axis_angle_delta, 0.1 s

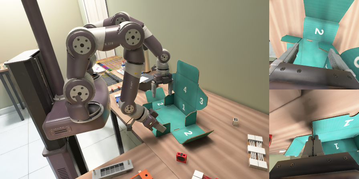R 358 -162 927, 64 6 -77, -10 99 0, 7. L 445 71 976, -11 -2 -99, 99 10 -11, 92. Base. Camera 172 -792 1461, 12 89 -44, 97 -20 -13

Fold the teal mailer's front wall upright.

right position: 0.7 -0.1 0.4; rotation: -0.11 0.99 0.00 8.6; gripper: 0.0
left position: -0.3 0.2 -1.2; rotation: 0.02 1.00 0.10 2.8; gripper: 9.4
base: 0.0 0.0 0.0
